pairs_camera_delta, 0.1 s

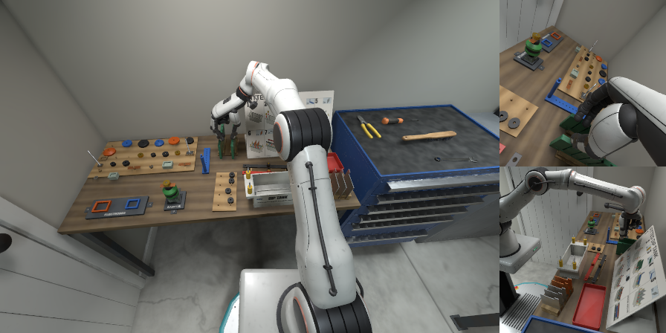R -102 -139 883, 1 68 73, -100 0 2, 23, tips 21 44 177, 34 89 178, 9 89 178, -14 57 94, -31 56 84. Base. Camera 710, 0 -66 -75

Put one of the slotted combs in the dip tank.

position x=-34 y=-11 z=+21 rotation rx=+1.0 ry=-0.4 rz=+0.6 grip=-1 thumb thumb_x=+0 thumb_y=+0 thumb_z=+0 index index_x=+0 index_y=+0 index_z=+1 middle middle_x=+0 middle_y=+0 middle_z=+0 ring ring_x=+0 ring_y=+0 ring_z=+0 little little_x=+0 little_y=+0 little_z=+0 | base forward=+0 left=+0 turn_left=+0.0
